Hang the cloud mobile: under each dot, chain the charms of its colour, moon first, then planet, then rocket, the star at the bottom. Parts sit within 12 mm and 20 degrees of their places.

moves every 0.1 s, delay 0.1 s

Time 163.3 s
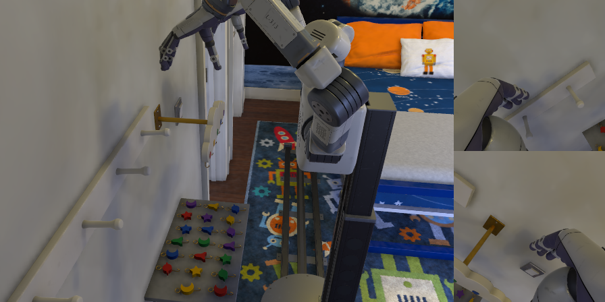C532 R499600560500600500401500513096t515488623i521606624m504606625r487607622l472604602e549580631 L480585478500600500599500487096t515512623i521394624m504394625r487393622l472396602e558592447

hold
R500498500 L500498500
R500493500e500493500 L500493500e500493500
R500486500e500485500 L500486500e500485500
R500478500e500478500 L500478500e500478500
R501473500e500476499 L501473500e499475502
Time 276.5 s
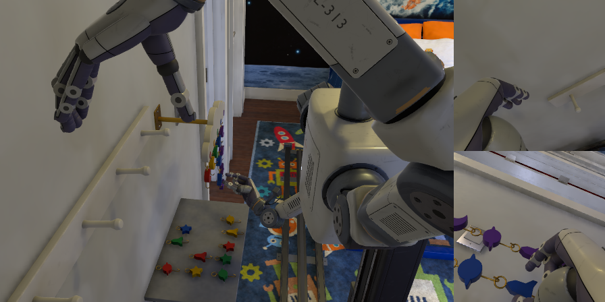C532 R502727559406469518517504598028t515517625i515575625m506545566r490540558l478540553e600692524 L476551349500600500600500500096t515512623i521394624m504394625r487393622l472396602e558557328

R514515486496500479500i500501500m500499507r500500503l501499506
R507516486496501479500r500500502l501499504
R503516486496501479500m500500503r500500502
R502516485496501479500r500500502l500500501
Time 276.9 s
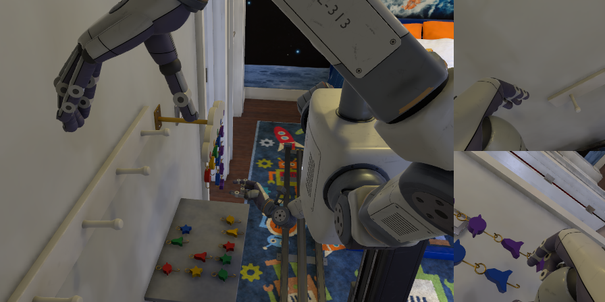C532 R507734554402496519519504598032t515514625i515579625m506544573r490540563l479539558e610687522 L476550349500600500600500500096t515512623i521394624m504394625r487393622l472396602e558557328

R502516486495500479500r500500502l500500501
R503516486496500479500r500500502e510496487
R503516486496500478500r500500502e506497493
R501516487496501478500e501498502
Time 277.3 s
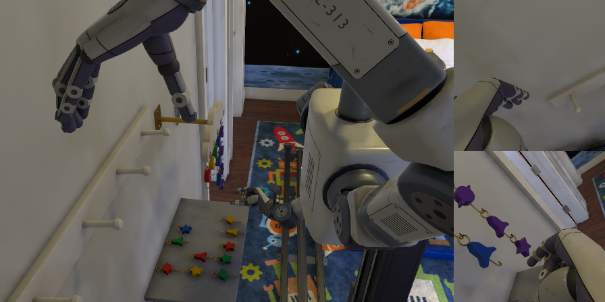C532 R508741548405524519520503598032t515514625i515579625m506543574r490540565l479539559e614685516 L476551349500600500600500500096t515512623i521394624m504394625r487393622l472396602e558557328

R493518489496501478500e493504504
R483520492496501479500e484513501
R467524495496500479500e469523499
R455525498496500479500e455529501
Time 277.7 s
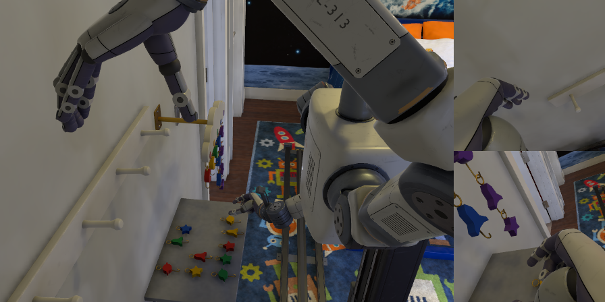C532 R505749544416551518523503597032t515514625i515579625m506543574r490540566l479539559e612687517 L476551349500600500600500500096t515512623i521394624m504394625r487393622l472396602e558557328

R446527501496500479500
R444528502496501478500
R443528502495501478500
R445527501495500479500
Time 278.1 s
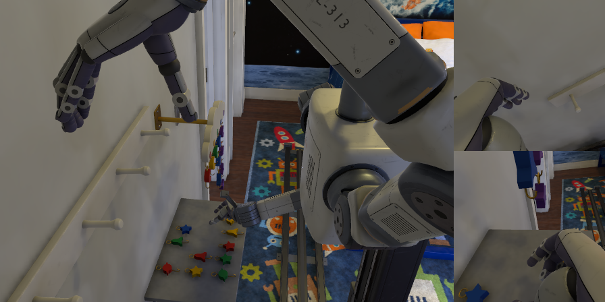C532 R488759544431570516524501597032t515514625i515579625m506543574r490540566l479539559e592698517 L476551349500600500600500500096t515512623i521394624m504394625r487393622l472396602e558557328

R454523501496500483500
R466517501498500487500
R482509500499500492500
R493503500
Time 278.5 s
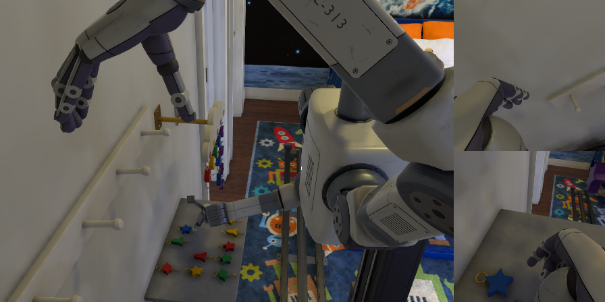C532 R469769544450586513524500597032t515514625i515579625m506543574r490540566l479539559e568704515 L476551349500600500600500500096t515512623i521394624m504394625r487393622l472396602e558557328

hold
hold
hold
R492505502t500505500i500495500
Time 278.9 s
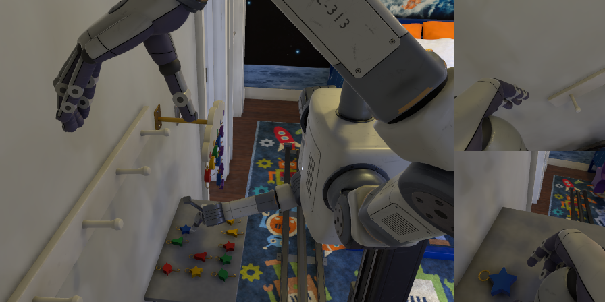C532 R469770544452587512524500597032t515514625i515579625m506543574r490540566l479539559e565704515 L476551349500600500600500500096t515512623i521394624m504394625r487393622l472396602e558557328

R483509504
R481514504t500505500i500495500
R486516503t500505500i500495500
R493513502t500504500i500495500
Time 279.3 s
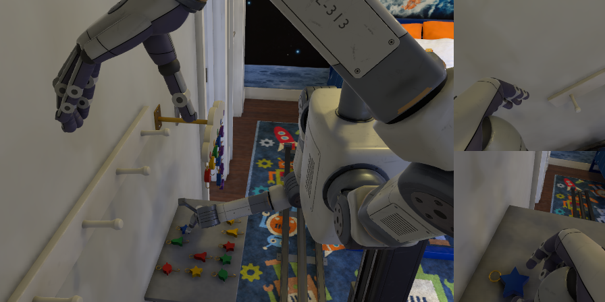C532 R463774545452587512524500597024t515519625i515574625m506543574r490540566l479539559e559704515 L476551349500600500600500500096t515512623i521394624m504394625r487393622l472396602e558557328

R497507501t500505500i500495500
R500503501t500505500i500495500
Rt500505500i500495500
Rt500505500i500494500
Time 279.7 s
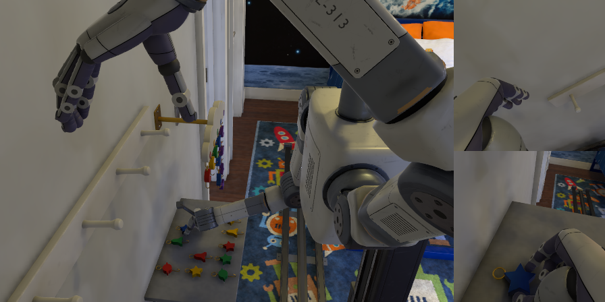C532 R462776546451587512524500597016t515525625i515568626m506543574r490540566l479539559e556704514 L476551349500600500600500500096t515512623i521394624m504394625r487393622l472396602e558557328

Rt500505500i500494500
Rt500505500i500494500
R500500500t500504499i500496499m500500499
Rt501508497i502492497m500500497r500501498l500500498
R502495499t501512496i502488496r500500497l501500497
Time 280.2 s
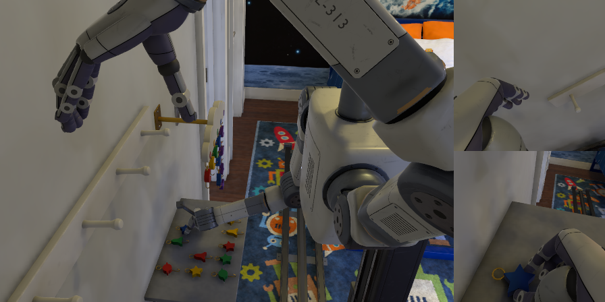C532 R462776546452587512524500597011t515528625i515564626m506543574r490540566l479539559e556704514 L476551349500600500600500500096t515512623i521394624m504394625r487393622l472396602e558557328

R506486499500501501500i502489496m500500497
R517478500501500506500t501513497i501489497m500500497r500500497l501501497e531499507
R533474502502499512500m500500497r500500497e552496511
R545476504504498518500m500500497l500500498e566491511
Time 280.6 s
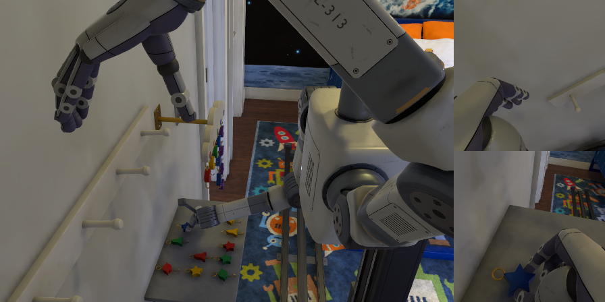C532 R464772546449585513525500597010t515528624i516563625m506544571r490540563l479539556e561704515 L476551349500600500600500500096t515512623i521394624m504394625r487393622l472396602e558557328

R549479505504498521500t501512497i502488497m500500497r500500497l500500498
R548482506504498522500
R547484505504498521500t501511497m500500497r500501497l500501498
R547485505505498521500
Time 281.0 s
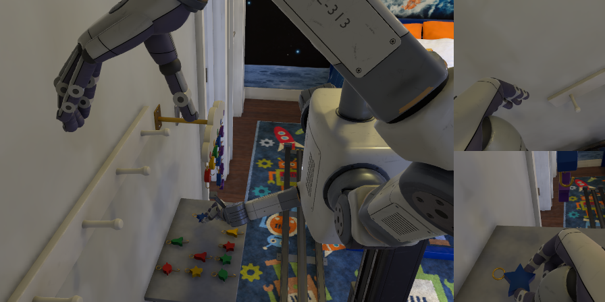C532 R481763548430570515522502598010t515529624i515564626m507544567r490540559l479540554e585700518 L477550349500600500600500500096t515512623i521394624m504394625r487393622l472396602e558557328

R547485505505498522500m500500497r500501498l500501498e546478502
R547486506505498522500
R547485506504498522500
R541486507504498521500m500501499r499501499l500501499
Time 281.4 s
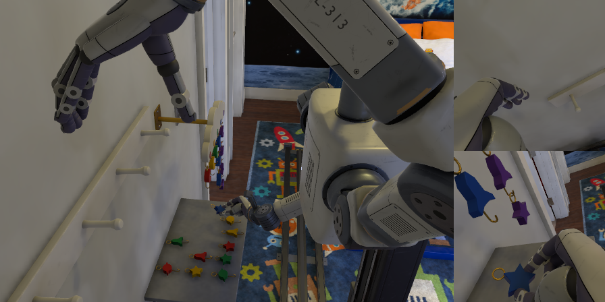C532 R499756550413546516519501598010t515529624i515564626m507544564r490541557l478541552e604691519 L476551348500600500600500500096t515512623i521394624m504394625r487393622l472396602e558557328

R532485508504498522500
R518485510504498522500
R503485512504498522500r500502499
R494487512504498520500
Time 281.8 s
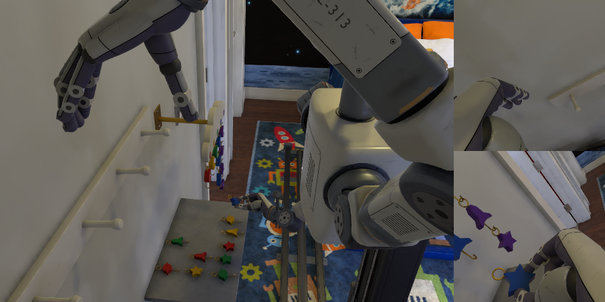C532 R511749553403520515516501599010t515529624i515564626m507545563r490542556l478542551e611686523 L477551349500600500600500500096t515512623i521394624m504394625r487393622l472396602e558557328

R492489510503498516500
R495493507502499510500
hold
hold
